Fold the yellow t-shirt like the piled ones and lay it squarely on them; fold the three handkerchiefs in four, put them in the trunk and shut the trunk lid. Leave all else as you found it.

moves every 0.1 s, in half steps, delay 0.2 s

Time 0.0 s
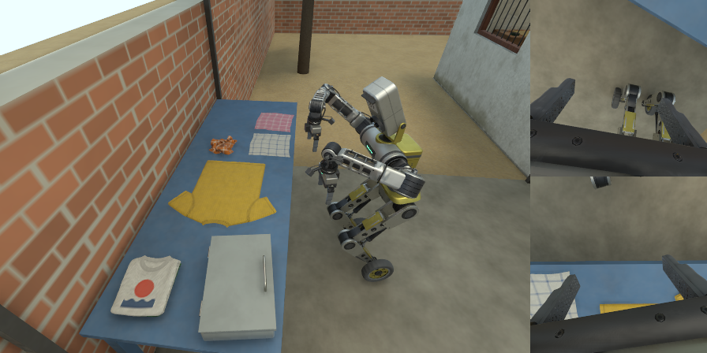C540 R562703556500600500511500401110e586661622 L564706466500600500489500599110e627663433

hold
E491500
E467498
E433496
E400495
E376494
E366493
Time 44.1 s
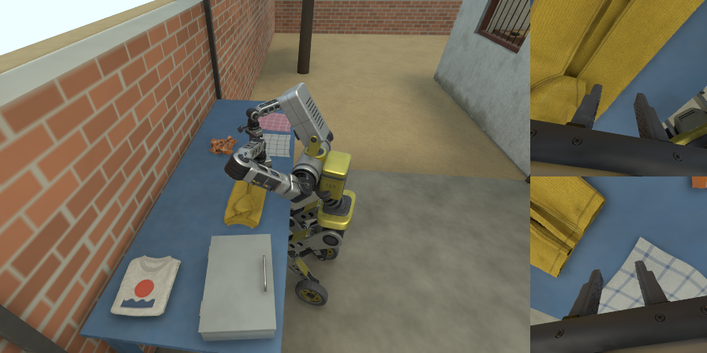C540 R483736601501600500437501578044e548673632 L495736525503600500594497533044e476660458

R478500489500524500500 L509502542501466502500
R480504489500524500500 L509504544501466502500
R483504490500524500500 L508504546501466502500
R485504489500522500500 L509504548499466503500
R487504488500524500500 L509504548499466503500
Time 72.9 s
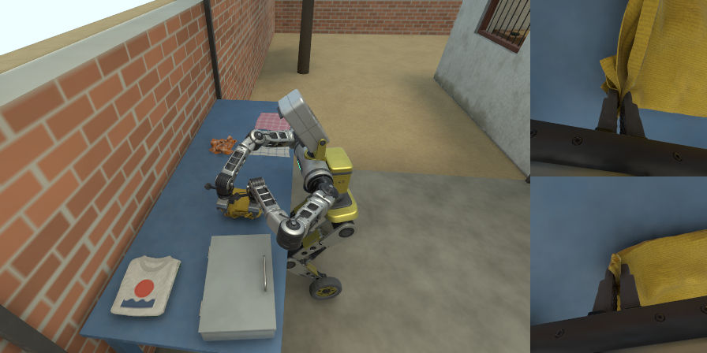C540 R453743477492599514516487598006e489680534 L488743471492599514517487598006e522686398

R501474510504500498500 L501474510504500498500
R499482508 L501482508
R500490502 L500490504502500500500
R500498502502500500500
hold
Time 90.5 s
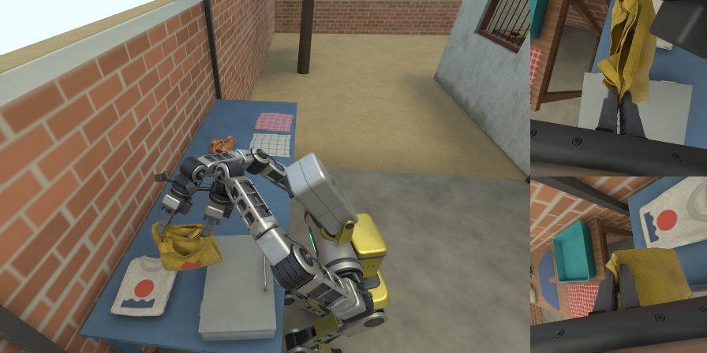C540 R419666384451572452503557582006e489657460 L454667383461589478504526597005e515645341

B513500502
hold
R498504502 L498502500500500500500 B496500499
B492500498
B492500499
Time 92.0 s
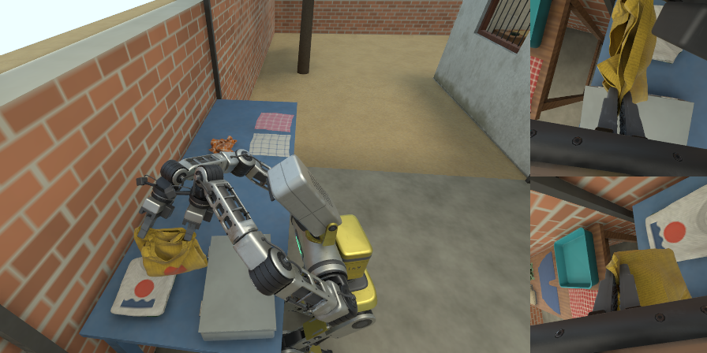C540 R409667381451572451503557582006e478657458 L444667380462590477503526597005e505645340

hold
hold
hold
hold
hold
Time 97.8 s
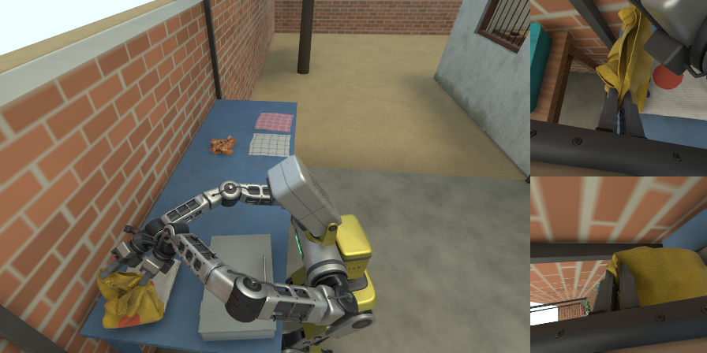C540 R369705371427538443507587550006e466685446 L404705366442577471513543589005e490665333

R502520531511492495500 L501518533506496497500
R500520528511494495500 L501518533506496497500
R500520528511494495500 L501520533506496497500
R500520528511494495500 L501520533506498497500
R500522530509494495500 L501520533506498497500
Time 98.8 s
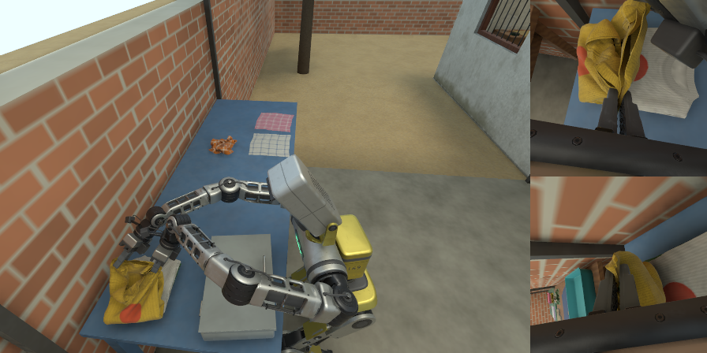C540 R370716387439555443506575566006e464690457 L405716383450583477509532595005e485672346

R500526526511494495500 L502524529508496497500
R500524526511494495500 L500524528508496497500e497512522
R501524524509494495500 L500526528509498495500e499512520
R501526522509494495500 L500526526511498495500
R499528522509494495500 L500528526510498497500
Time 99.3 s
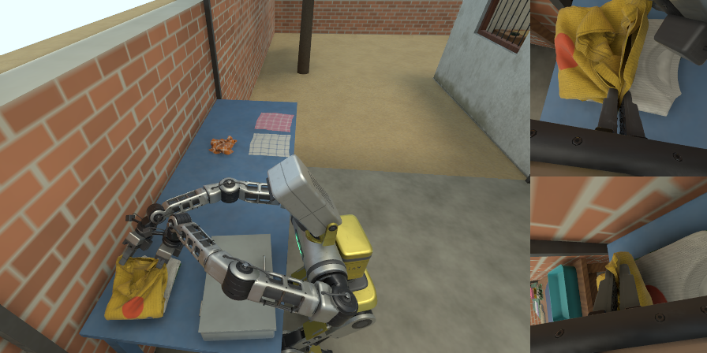C540 R370722394444562445505569572006e464693458 L405722391453586482506524597005e484676351

R499528522509496495500 L501528524510496497500
R501528522508496497500 L501528524510496497500
R501528520508494497500 L501526524510498497500
R501530520508494497500 L501528524511498495500
R499530518509496495500 L501530522511498495500
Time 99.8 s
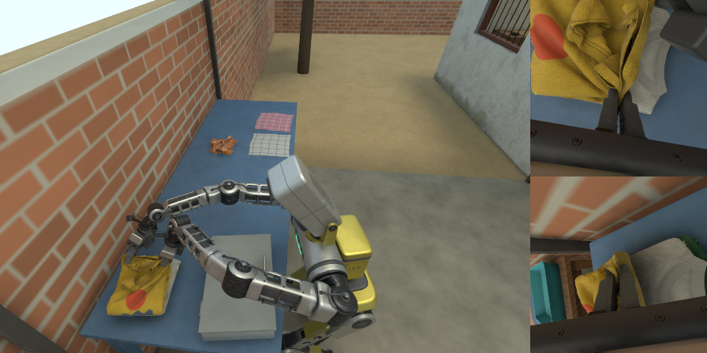C540 R370730400449568447503563578006e464695458 L405730398456589489504514599005e483681355

R499530520508498497500 L501530520508498497500
R501530518508496497500 L499530520508498497500
R499532520508496497500 L499530520510498497500
R500528516507498497500 L499530518508500497500
R500526512506498499500 L500526514508500497500
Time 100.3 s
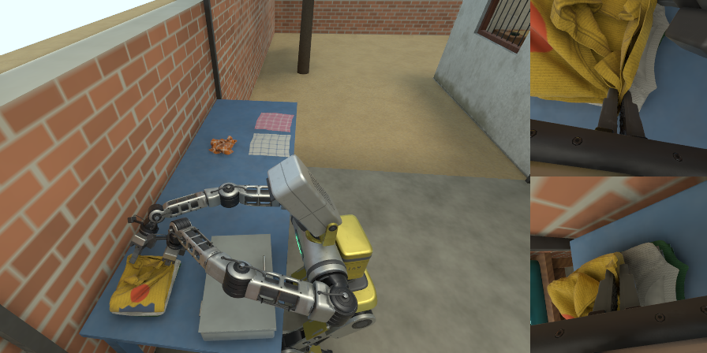C540 R370738405453573451502557582006e463698457 L405738404459591496502506600006e482687358

R501522510506498499500 L500520512
R499516506 L499516508504500499500
L499510504
R500502502 L500504502
hold
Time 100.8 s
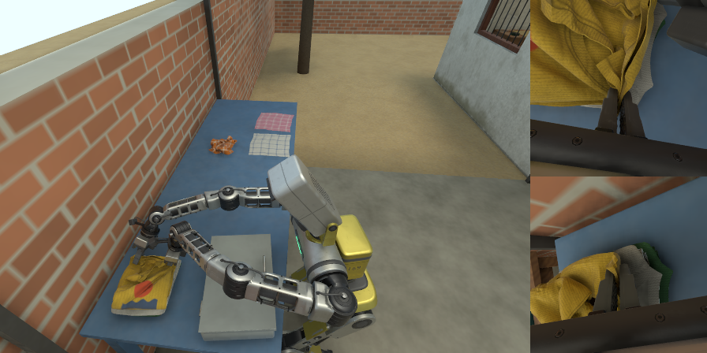C540 R370744408455576453501553585006e463701456 L405744407461592501502500600006e481691359

hold
hold
hold
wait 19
R500500500500500500533 L500500502502498500540
R500498502502500500500 L501500504502498500540
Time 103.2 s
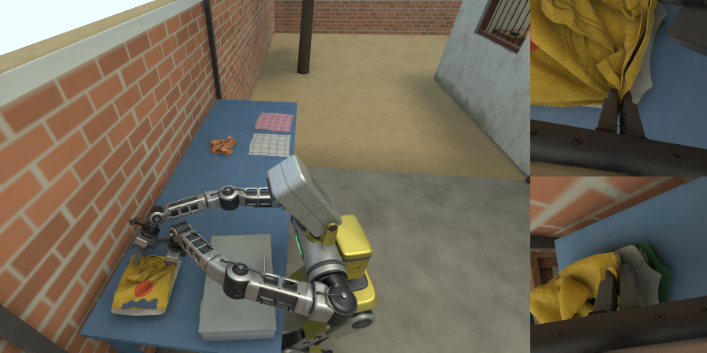C540 R370744408455576453501553585006e463701456 L405744407461592501502500600006e481691359

R499494504 L501498506504500499540
R499494506504500499500 L499498508506502499516
R499496508504500499500 L499498510506500501500
R501496506504500501500 L500500512506500501500
R500498512506500501500 L502500512506500499500
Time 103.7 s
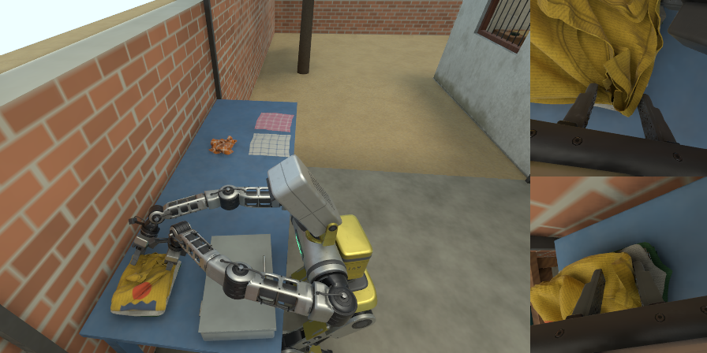C540 R370743408455577454502552586039e463700455 L405743408461592503502497600054e481691359

R500498512 L500502514508500499500
R500500512504500499500 L500504514508500501500
R500500514504500499500 L500504516506500501500
R500500514504500501500 L500502516506500499500
R502500514504500501500 L502502516508500499500
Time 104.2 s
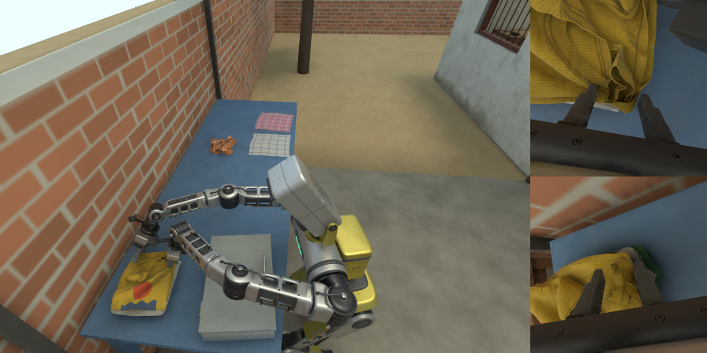C540 R370742411455579458502548588039e463699456 L405744412461592509502491600054e481692359

R502500516504500501500 L500500514508500499500
R500498514504500501500 L500500514508500499500
R500498514 L500500516508500501500e502496498
R500498514504500499500 L502498514508500501500
R502496514 L500494512508500499500
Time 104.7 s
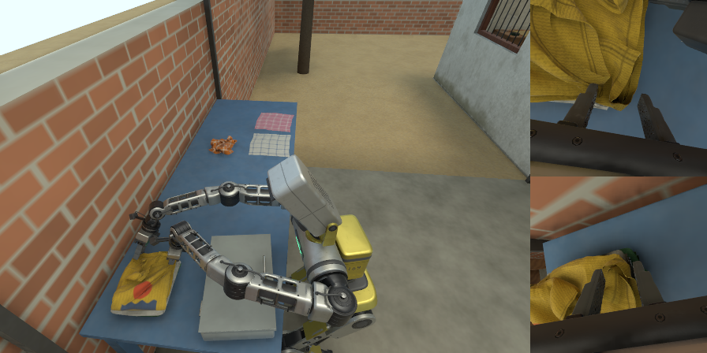C540 R370742415455580461501545589039e464698459 L405744416462591515502484599054e481693360

R500492512502500500500 L500494512508500499500
R500490512 L501492510
R501488508498500500500 L501490508502500500500
R501484506 L501486506
R501482506496500499500 L503484505
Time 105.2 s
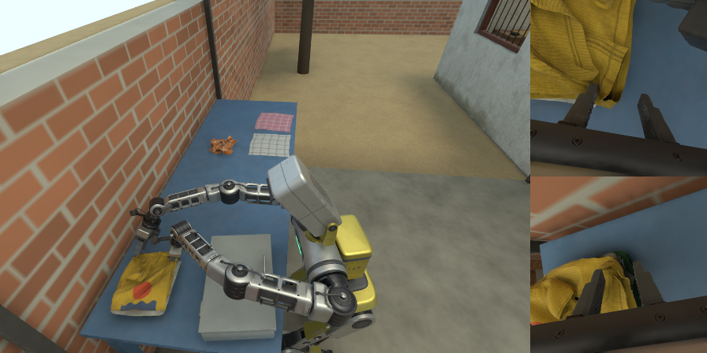C540 R370740419455581462502543590039e464697461 L406743419462590521502478598054e481693360

R501482504 L504480501
R504482503496500499500 L504476499
R504482501 L505474495
R504482501496500501500 L505472491
R504480499495496503500 L506468485498500500500
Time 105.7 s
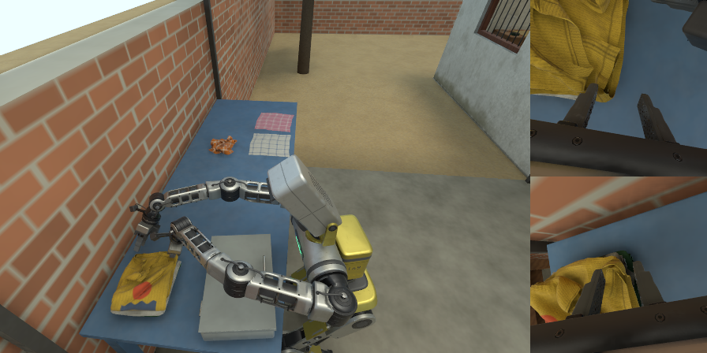C540 R371736420456580460502545589039e464695464 L406738420461590521502477597054e481690360

R506480499497494504500 L509466481496502499500
R507482497497492504500 L509464477494502499500
R506484497497492504500 L510462471494500499500
R509486495497492504500 L513460467494500499500e504468474
R509484493497492506500 L515458462494500499500e506464469
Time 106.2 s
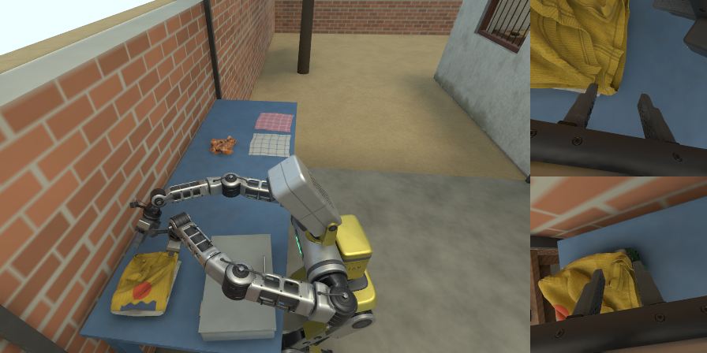C540 R372731420455578456497548588039e465693468 L408729415462590519502480598054e482685356

R509486493497492506500 L518458456494500497500e507466463
R509488491497492506500 L521460452494502497500
R507490491501488508500 L526460447492504497500
R507492491506482513500 L530462442491504495500
R510492489508478515500 L533464436491504493500
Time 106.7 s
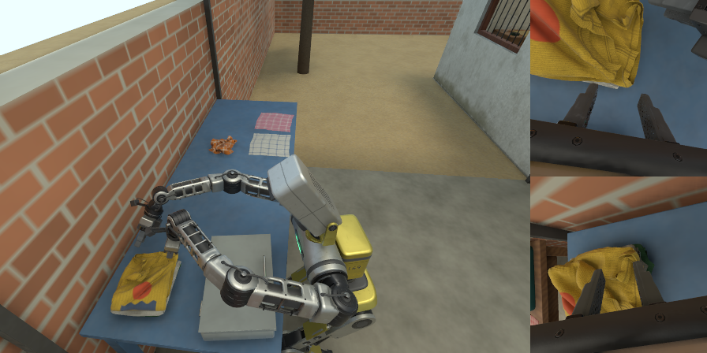C540 R375727418455574451488550586039e466692472 L413718405463592515503485599054e484676346

R510494489510476518500 L536466430491506493500
R508496489510476518500 L541470425489506492500e525474441
R506498487510478518500 L546472420489506490500e529474437
R506500489508480515500 L548478420491506491500e529482435
R506502489508482513500 L545484426493506493500e529488437
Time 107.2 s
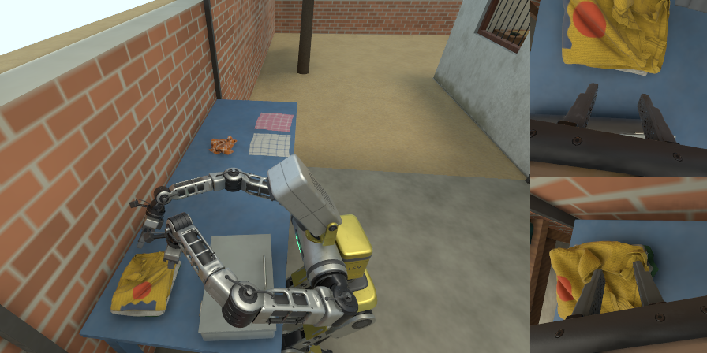C540 R377725415455572447465540585039e467693475 L422708387468594508507494600054e488670331

R503504492507486511500 L537490441493504495500
R503502494503490508500 L527494455495502495500
R501502496501494504500 L513496478
L505498493
hold
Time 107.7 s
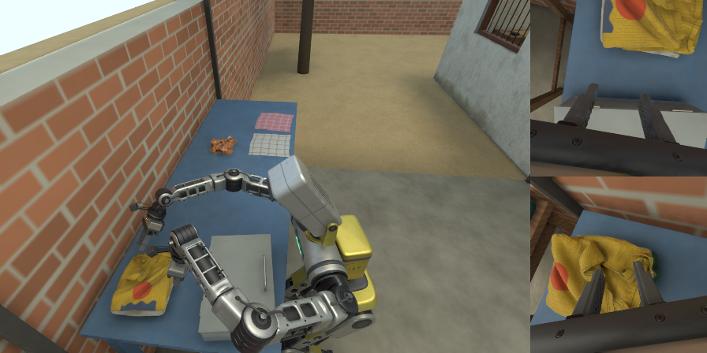C540 R378725413454570445448530580039e467694476 L433704369474596503511500599054e495666316

hold
R500500500502498500506
R500500498502496502500
R501500496503496505500
R501500496503494506500
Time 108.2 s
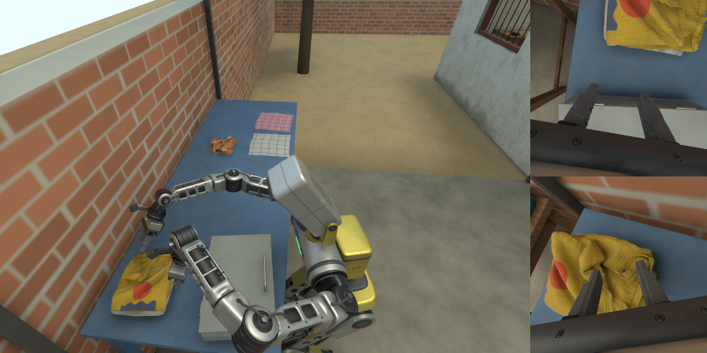C540 R378725412455570445446528580045e467694476 L434704368474597503511500599054e496666315

R499500494505492509500
R499504494505490509500
R499504490505490509500
R499504490505492509500
R500506488505492509500
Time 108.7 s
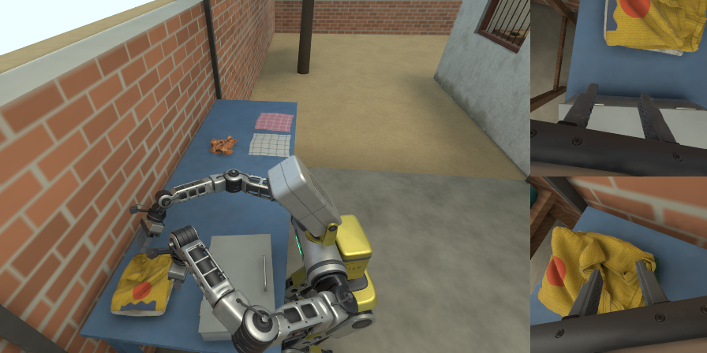C540 R378726411454569444439521576045e467695476 L433704368474597503511500599054e496666315

R498508488505490507500
R498508486507490507500
R498508486507492509500
R498508486505492509500
R498508486505490509500
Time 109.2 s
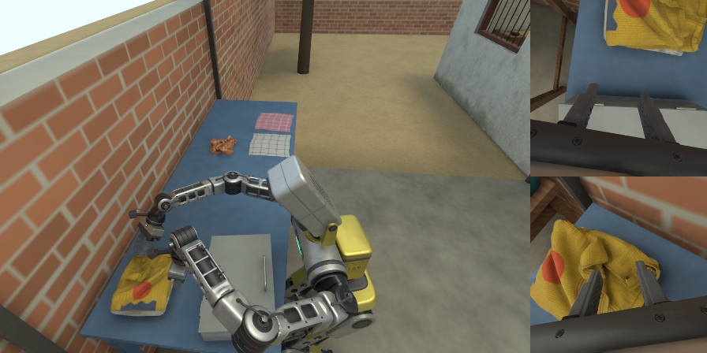C540 R378727407454569444432512572045e466696473 L433704368474597503511500599054e496666315

R498508484505490509500
R499508482505490509500
R499510482505492509500
R498512484505492509500
R499512482507490509500
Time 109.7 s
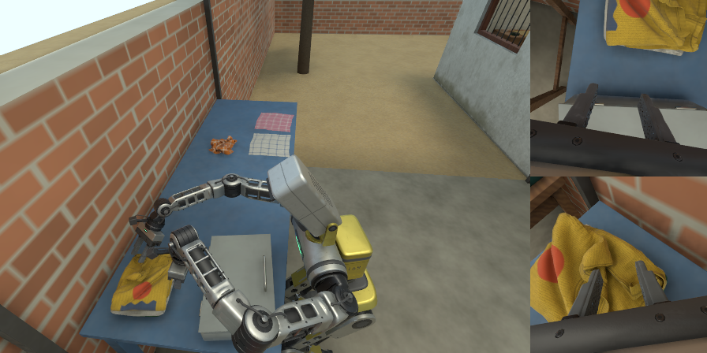C540 R377730403453567443425503566045e465697471 L433704368474597503511500599054e496666315

R497512481507492509500
R495514477505492507500
R495518475503492505500
R496522473503494505500
R495524475503496505500
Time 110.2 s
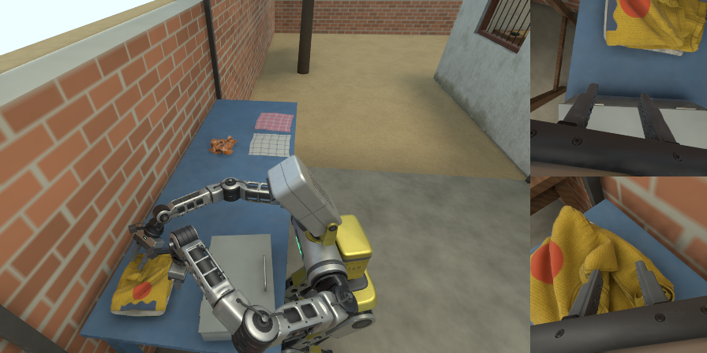C540 R376733397453567443420494559045e464699467 L434704368474597503511500599054e496666315

R493522477503496505500
R495518479503496505500
R496516485
R497512490
hold
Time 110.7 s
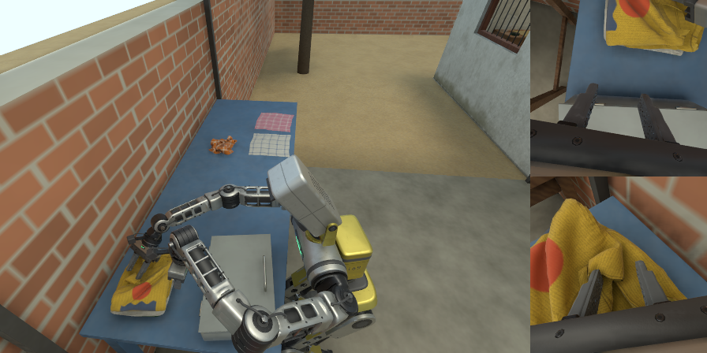C540 R375739391452567443418489556045e463702460 L433704368474597503511500599054e496666315

hold
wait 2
R498500500
R498502500
R498504498498502498500
R496504497499504496500
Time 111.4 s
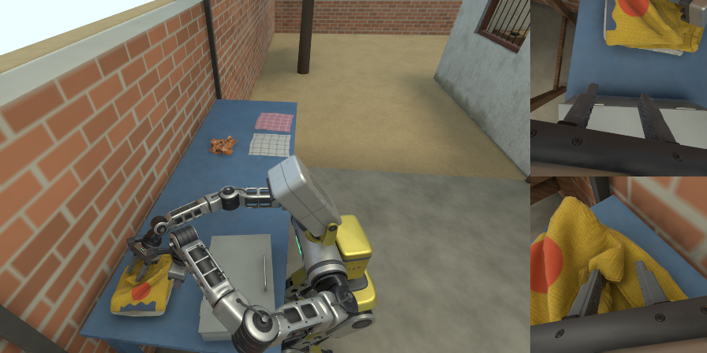C540 R375740390452567443418489556045e463703458 L434704368474597503511500599054e496666315

R496504497499506496500
R498504498497506495500
R498504498497506494500
R496504497497506493500
R496504497499506496500
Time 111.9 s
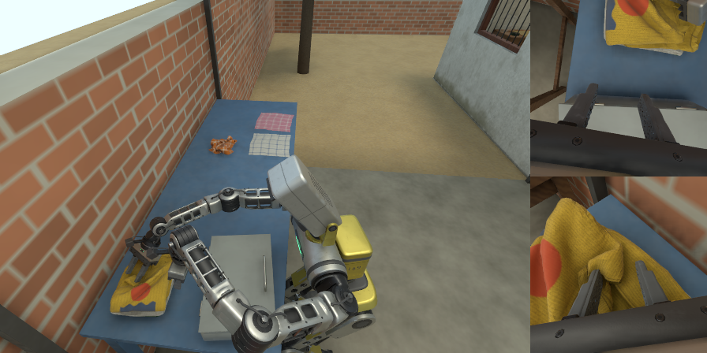C540 R374741390452567443420493559045e463703456 L434704368474597503511500599054e496666315

R496504497499506496500
R498504498497506495500
R498504498497506495500
R496506497499506496500
R496504497499506496500
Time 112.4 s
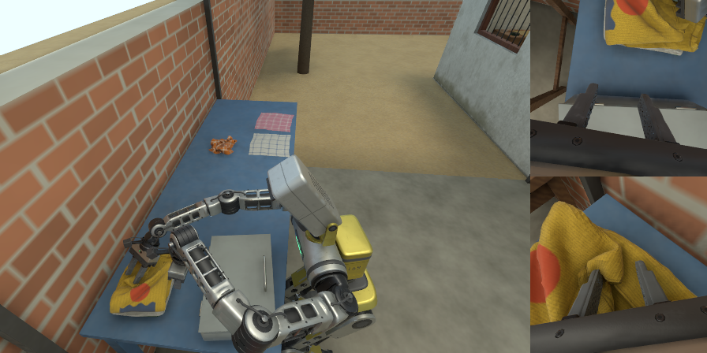C540 R373742389453568444423498563045e463704453 L434704368474597503511500599054e496666315

R498504498499504496500
R498502500498502498500
hold
R500502500
hold
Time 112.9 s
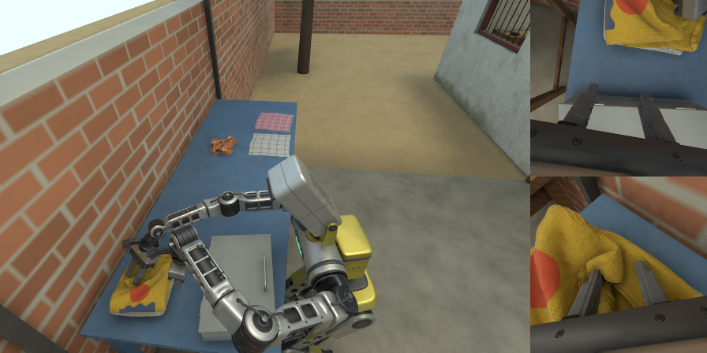C540 R373743389453569445425502567045e464704450 L434704368474597503511500599054e496666315

hold
hold
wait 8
R498500500500500500490
R498500502500500500490
R497500504500500500490
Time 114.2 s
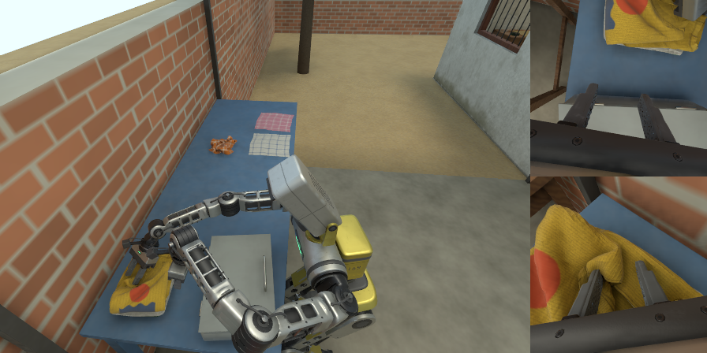C540 R373743389453569445425502567045e464704450 L434704368474597503511500599054e496666315

R495500503500500500490
R495502503500500500490
hold
R498500502
R498500500500500500490
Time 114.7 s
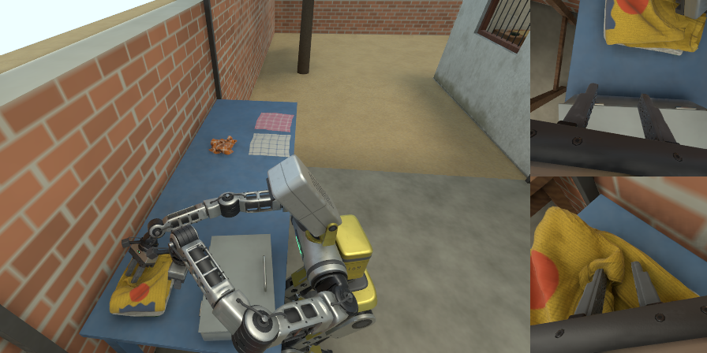C540 R372743389453569445425502567035e464704449 L434704368474597503511500599054e496666315

R500500500500500500490
R500500500500500500492
R498500502500500500493
hold
hold
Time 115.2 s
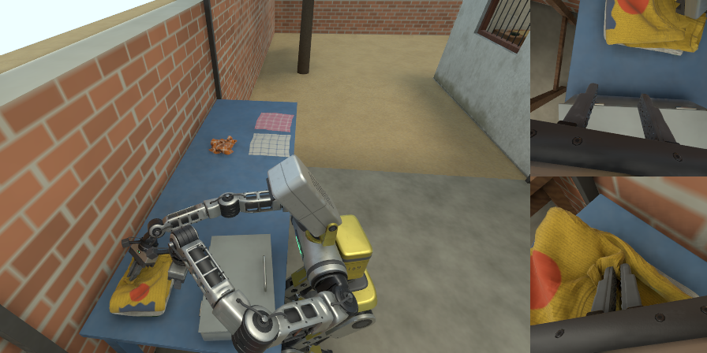C540 R372743390453569445425502567009e464704449 L434704368474597503511500599054e496666315

hold
R500500500
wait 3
R500496502
R499492504
R499488506
R501486508
